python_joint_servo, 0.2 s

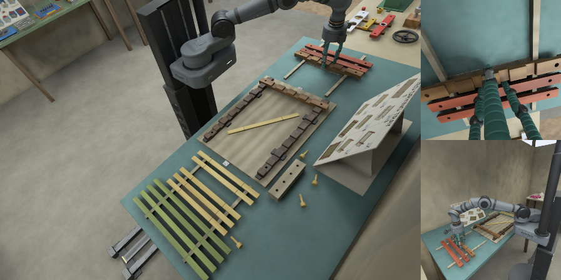R joints -75 30 67 49 -21 76 84, 461 502 20, 0 0 -100, -88 -48 0, 53. Torso joints 759. Base. Camera 898 -584 869, -53 33 -78, 70 69 -18
arm.servo_j([-1.301, 0.528, 1.161, 0.857, -0.371, 1.326, 1.473])
arm.gripper.move(0.053)
torso.move(0.759)
base.move(0.000, 0.000, 0.000)

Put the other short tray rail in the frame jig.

arm.gripper.move(0.034)
